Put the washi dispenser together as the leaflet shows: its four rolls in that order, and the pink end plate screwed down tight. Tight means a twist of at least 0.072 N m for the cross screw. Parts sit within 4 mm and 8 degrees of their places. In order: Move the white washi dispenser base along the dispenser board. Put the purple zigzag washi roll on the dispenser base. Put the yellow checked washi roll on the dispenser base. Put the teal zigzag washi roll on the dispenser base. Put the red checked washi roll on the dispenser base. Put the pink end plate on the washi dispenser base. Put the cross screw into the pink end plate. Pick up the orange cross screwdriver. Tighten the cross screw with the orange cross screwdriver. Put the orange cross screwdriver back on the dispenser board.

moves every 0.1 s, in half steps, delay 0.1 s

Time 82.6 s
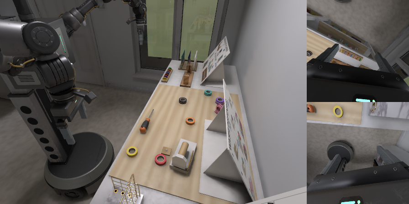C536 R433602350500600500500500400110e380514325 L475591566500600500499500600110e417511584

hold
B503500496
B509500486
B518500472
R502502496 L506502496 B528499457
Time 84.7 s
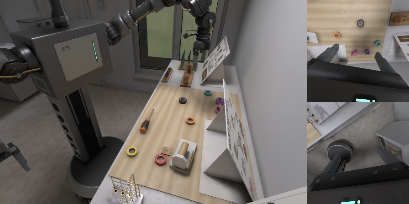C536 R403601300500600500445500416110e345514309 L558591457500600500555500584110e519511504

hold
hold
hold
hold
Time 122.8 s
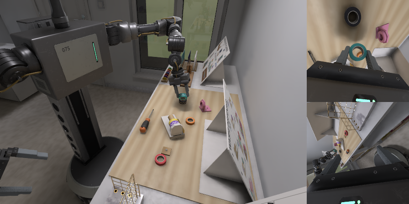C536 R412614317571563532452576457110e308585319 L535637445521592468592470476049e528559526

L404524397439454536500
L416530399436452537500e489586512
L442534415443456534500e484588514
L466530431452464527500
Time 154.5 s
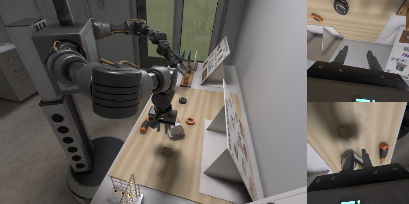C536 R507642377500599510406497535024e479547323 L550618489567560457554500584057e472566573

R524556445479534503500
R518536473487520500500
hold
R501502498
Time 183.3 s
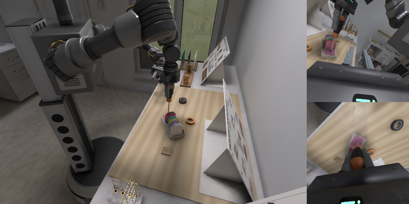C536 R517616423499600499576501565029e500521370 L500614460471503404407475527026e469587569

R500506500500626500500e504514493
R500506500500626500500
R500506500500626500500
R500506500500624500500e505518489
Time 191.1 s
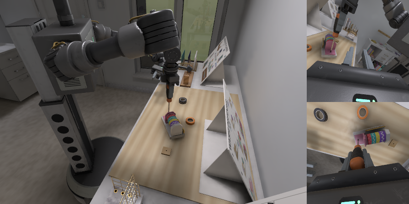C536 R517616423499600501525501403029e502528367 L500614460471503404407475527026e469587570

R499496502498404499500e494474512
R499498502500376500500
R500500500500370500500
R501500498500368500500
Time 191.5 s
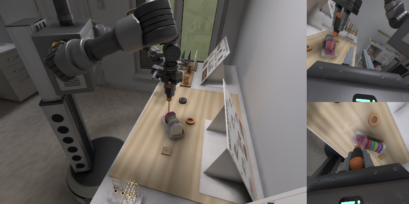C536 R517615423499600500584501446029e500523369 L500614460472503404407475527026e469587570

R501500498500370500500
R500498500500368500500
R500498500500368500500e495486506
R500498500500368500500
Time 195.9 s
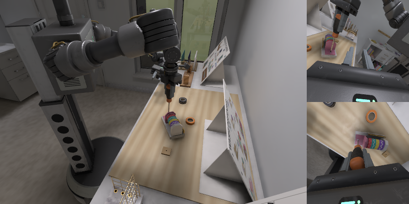C536 R517617423499600500549501413029e502528367 L500614460471503404407475527026e469587570

hold
R503506499500508500500
hold
hold
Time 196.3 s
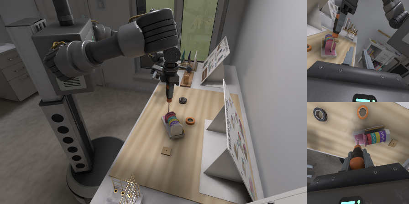C536 R517617423499600500525501403029e502528367 L500614460471503404407475527026e469587570

R500502500
R500498500
R500492500
R500490500500492500500
R500492500500450500500e496484504
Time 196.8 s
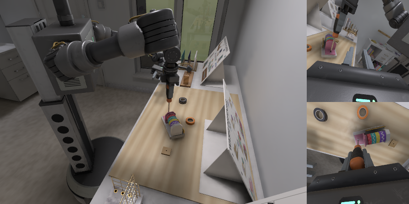C536 R517616423499600501525501403029e502528367 L500614460471503404407475527026e469587570

R500496500500404500500e495480506
R500498500500376500500
R500498500500372500500
R500500500500370500500e496486507
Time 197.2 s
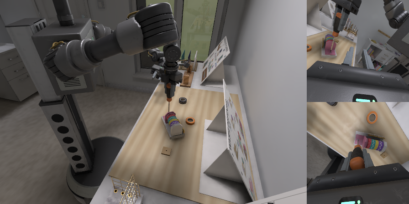C536 R517615423499600500578501437029e501524368 L500614460471503404407475527026e469587570

R500500500501368498500
R498498499501368498500
R498498499500368500500e495484506
R500498500500368500500
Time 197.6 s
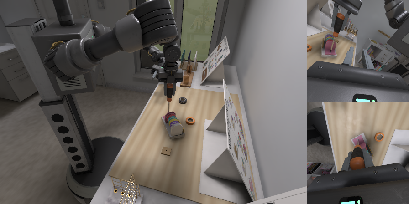C536 R517615423500600500598500521029e500522369 L500614460471503404407475527026e469587570

R502500501500368500500
R500500500500368500500e495484509
R500500500500368500500
R500498500501368498500
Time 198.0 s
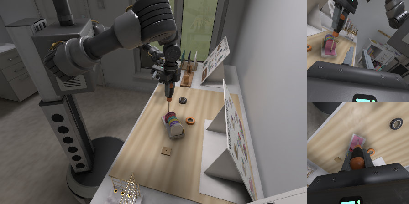C536 R517615423500600499545501589029e499519371 L500614460472503404407475527026e469587570

R500498500501370498500e493484505
R498498499500368500500
R498500499500368500500e498498499
R500500500500368500500
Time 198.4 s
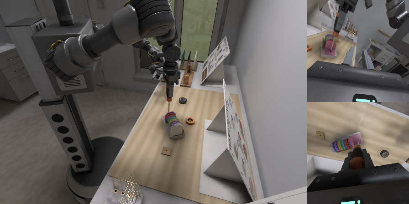C536 R517615423500600499458501591029e498516372 L500614460471503404407475527026e469587570

R500500500500370500500
R500498500500370500500
R499498502500370500500e502506496
R499500502500368500500
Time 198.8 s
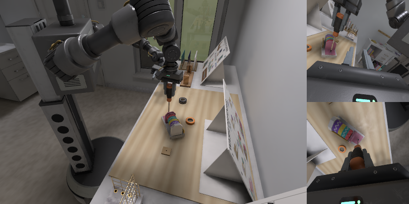C536 R517615423501600500407501536029e498516372 L500614460471503404407475527026e469587570

R500502500500376500500
R501502498500418500500
R498504499500464500500
R497508501
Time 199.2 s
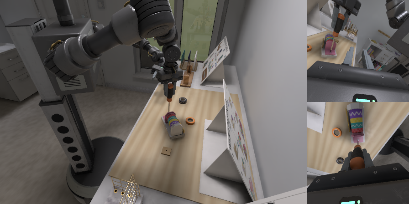C536 R517616423500600500409501459029e498517371 L500614460471503404407475527026e469587570

R500512500500506500500
R500510500500546500500
R501508498500590500500
R501508498500618500500
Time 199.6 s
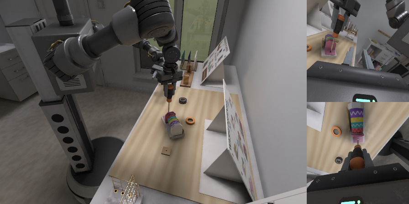C536 R517616423500600500406501465029e499518371 L500614460472503404407475527026e469587570

R501506498500624500500e506516492
R500506500500624500500
R500506500500624500500e505512498
R500506500500624500500
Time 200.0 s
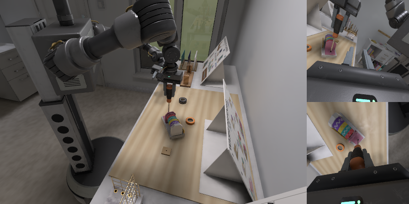C536 R517617423501600500415501553029e500521370 L500614460472503404407475527026e469587570

R501506498500624500500
R500506500500624500500
R501506498500626500500e504514496
R500506500500624500500e502504501
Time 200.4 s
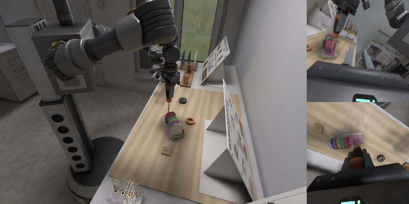C536 R517617423500600499483501598029e501524369 L500614460472503404407475527026e469587569

R500506500500626500500
R500506500500624500500e504510497
R501506498502618501500
R501506498502580501500
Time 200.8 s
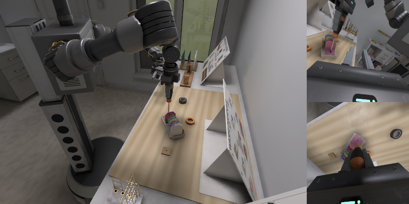C536 R517617423500600499553501585029e501524369 L500614460471503404407475527026e469587570

hold
hold
hold
R500500500500494500500
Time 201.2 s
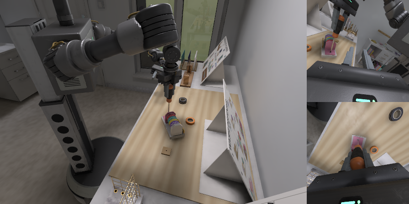C536 R517617423499600499578501562029e501526369 L500614460471503404407475527026e469587570

R500492500500486500500
R500478500
R499464502501490498500
R496460504504472500500e485470495
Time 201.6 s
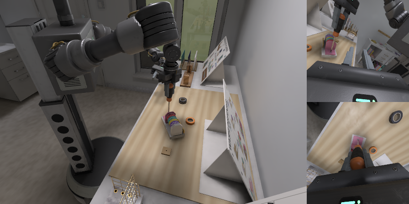C536 R517613423500600500573501568029e500523368 L500614460471503404407475527026e469587570

R494464508509444500500
R490472511512420499500
R488476514515406497500
R485480517516398495500
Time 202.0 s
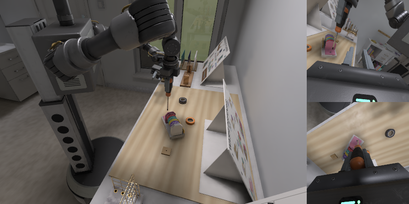C536 R515607425499600507534494594029e498519365 L500614460471503404407475527026e469587570

R482482518517396493500e487490478
R478484520516396490500e488490480
R478486522518398487500e488494480
R477488524519398485500e490500479
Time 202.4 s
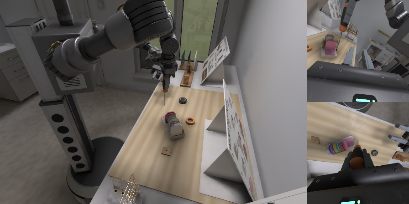C536 R511604429497599517464484592029e495518361 L500614460471503404407475527026e469587570

R477492524518398482500e494502481
R475494523520398479500e494504481
R474494525521398477500
R476494526520400474500
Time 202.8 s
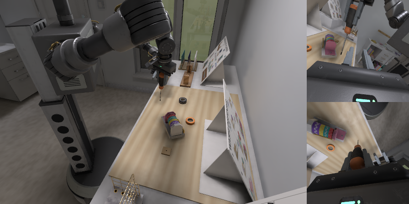C536 R507603434495596527412483545029e494518357 L500614460471503404407475527026e469587570

R476496526521400472500
R477498524521402468500e497510485
R478498520522404466500e495508484
R481498520521404463500
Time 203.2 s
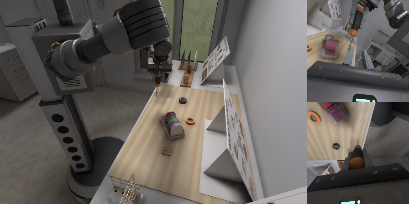C536 R503603438494593535401498487029e494520355 L500614460471503404407475527026e469587570

R482498518522404462500
R485500517523406460500
R487500512523410460500e496518478
R491498509519424463500
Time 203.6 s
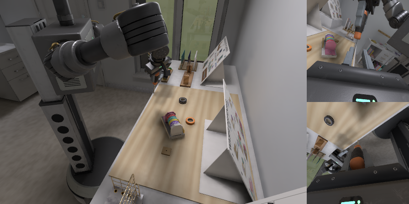C536 R499603442492589546437531428029e493524350 L500614460472503404407475527026e469587570

R495498506515442470500
R496498503509468482500
hold
R500500500500498500500
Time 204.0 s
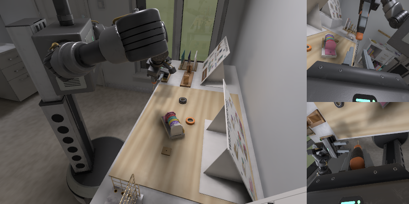C536 R498602442491586550464544418029e493525348 L500614460471503404407475527026e469587570

hold
hold
hold
L494500481
L489500463
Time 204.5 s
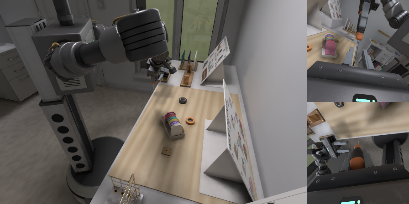C536 R498602442491586550464544418029e493525348 L500614460471503404407475527026e469587570

L486500453
L487500455
L489500461
L489500468
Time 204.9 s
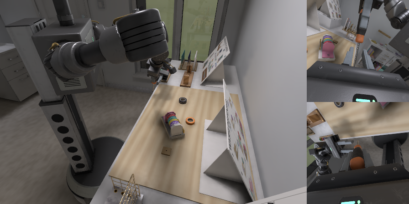C536 R498602442491586550464543418029e493525348 L498615452471503404407475527026e471589564

L494500481
hold
hold
L500498500499500502474
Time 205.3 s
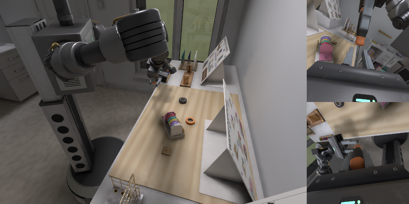C536 R498602442491586550464543418029e493525348 L497615448471503404407475527026e472589563

hold
hold
hold
hold
